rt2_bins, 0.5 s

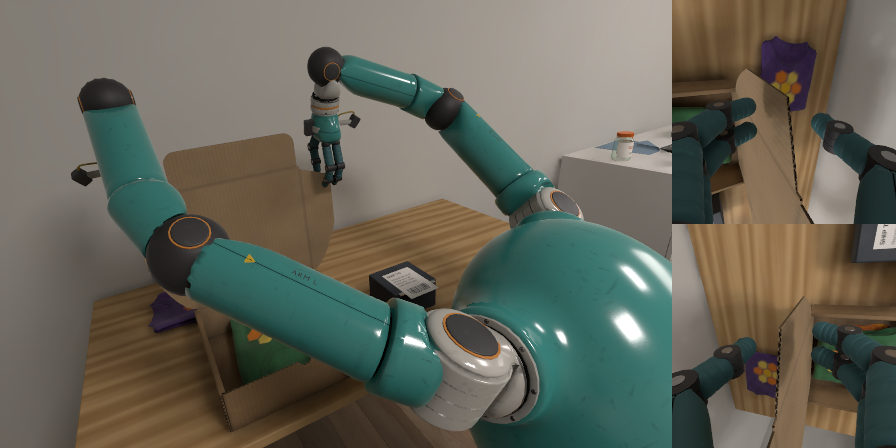R 536 -86 1127, 24 -11 -97, -88 39 -26, 46, tips 0 -32 145, 12 31 146, -12 31 147. L 696 261 1123, 40 -18 -90, 82 -38 44, 46, tips 0 32 146, 12 -31 147, -12 -31 147. Base. Camera -27 561 1362, 59 -71 -39, -79 -61 -9

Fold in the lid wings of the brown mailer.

0 128 128 121 128 128 128 162 128 128 128 128 128 128 128 128 128 128 128 121 128 128 128 163 128 128 128 128 128 128 128 128 128 128 128 128
